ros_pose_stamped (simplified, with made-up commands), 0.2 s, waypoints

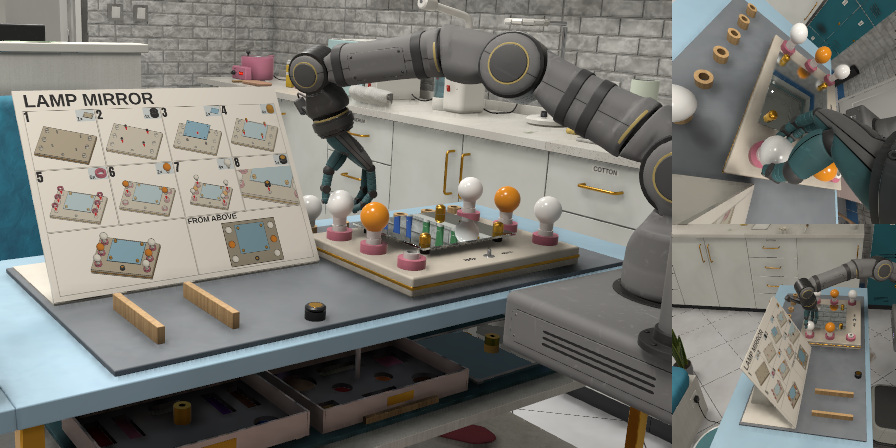R 541 191 942, 11 23 -97, -39 -88 -26, 35, tips 13 14 104, 21 62 106, 6 62 106. Base. Camera -549 951 1234, 80 -55 -24, -56 -83 4
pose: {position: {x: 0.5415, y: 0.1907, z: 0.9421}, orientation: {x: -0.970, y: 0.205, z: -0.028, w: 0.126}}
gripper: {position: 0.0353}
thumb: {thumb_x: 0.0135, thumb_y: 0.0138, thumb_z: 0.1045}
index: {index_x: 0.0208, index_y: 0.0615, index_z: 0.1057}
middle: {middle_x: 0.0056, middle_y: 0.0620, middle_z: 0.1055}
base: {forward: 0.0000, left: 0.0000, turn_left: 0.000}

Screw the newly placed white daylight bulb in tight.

pose: {position: {x: 0.5424, y: 0.1905, z: 0.9425}, orientation: {x: -0.988, y: -0.086, z: 0.010, w: 0.128}}
gripper: {position: 0.0417}
thumb: {thumb_x: 0.0138, thumb_y: 0.0098, thumb_z: 0.1045}
index: {index_x: 0.0209, index_y: 0.0640, index_z: 0.1058}
middle: {middle_x: 0.0056, middle_y: 0.0655, middle_z: 0.1057}
base: {forward: 0.0005, left: -0.0004, turn_left: 0.000}
